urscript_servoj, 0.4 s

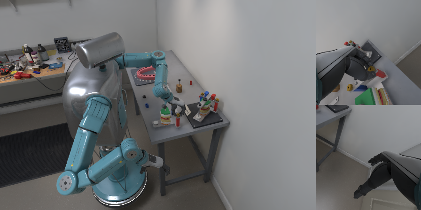R joints -26 47 44 144 58 -86 19, 318 -395 111, -9 0 -100, 100 0 -9, 96, tips 15 -12 123, 21 106 124, 4 106 125. L joints 97 9 -99 105 51 -94 109, 480 -14 117, 0 0 -100, -98 -19 0, 17, tips 15 -30 125, 24 -62 125, 6 -62 125. Torso joints 269. Base. Camera 343 -911 963, 1 76 -65, 100 -5 -4
servoj([-0.4597, 0.8273, 0.7631, 2.5097, 1.0085, -1.5024, 0.3242]) # right
rq_move(0) # right
set_thumb([0.015, -0.012, 0.123]) # right
set_index([0.021, 0.106, 0.124]) # right
set_middle([0.004, 0.106, 0.125]) # right
servoj([1.6986, 0.1541, -1.7238, 1.8357, 0.8861, -1.6346, 1.9009]) # left
rq_move(209) # left
set_thumb([0.015, -0.030, 0.125]) # left
set_index([0.024, -0.062, 0.125]) # left
set_middle([0.006, -0.062, 0.125]) # left
set_torso([0.269])
set_base([0.000, 0.000, 0.0000])

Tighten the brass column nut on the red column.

servoj([-0.4591, 0.8281, 0.7617, 2.5088, 1.0080, -1.5021, 0.3246]) # right
servoj([1.7303, 0.3574, -1.7632, 1.9411, 0.8640, -1.1792, 1.3387]) # left
rq_move(255) # left
set_thumb([0.017, -0.053, 0.116]) # left
set_index([0.022, -0.050, 0.121]) # left
set_middle([0.006, -0.051, 0.120]) # left
